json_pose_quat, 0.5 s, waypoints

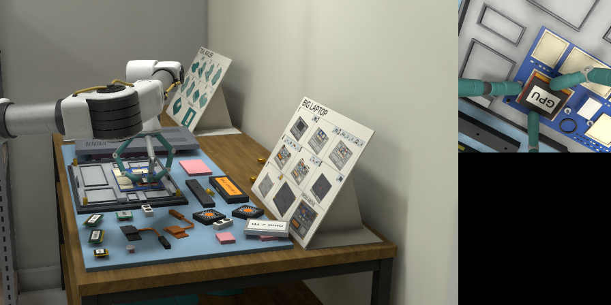R 565 -80 15, 1 -10 -99, 4 99 -10, 41, tips 0 -24 165, 26 12 168, -25 13 167. Base. Camera 255 -1649 553, 31 91 -27, 95 -32 1
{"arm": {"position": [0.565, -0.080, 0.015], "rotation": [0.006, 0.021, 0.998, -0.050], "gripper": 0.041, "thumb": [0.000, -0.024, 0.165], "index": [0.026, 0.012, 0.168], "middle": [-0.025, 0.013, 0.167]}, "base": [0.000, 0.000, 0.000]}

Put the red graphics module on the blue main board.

{"arm": {"position": [0.565, -0.079, 0.019], "rotation": [0.006, 0.020, 0.999, -0.049], "gripper": 0.048, "thumb": [0.000, -0.031, 0.168], "index": [0.026, 0.015, 0.168], "middle": [-0.026, 0.015, 0.167]}}
